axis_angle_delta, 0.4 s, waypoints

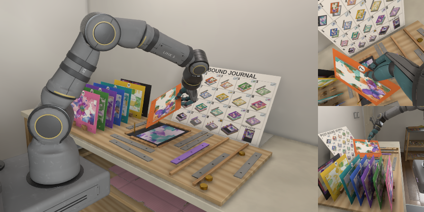R 525 -75 1004, 8 88 -47, 57 -43 -70, 0, tips 13 35 104, 18 43 105, 3 43 105. Base. Camera -279 -631 1254, 75 60 -28, 64 -77 5

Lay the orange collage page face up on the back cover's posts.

position: -2.1 -4.1 -5.0; rotation: 0.50 0.51 -0.70 33.1; thumb: 0.5 3.2 -1.9; index: -0.2 -2.0 -1.1; middle: 0.2 -1.1 -0.7
base: 0.0 0.0 0.0
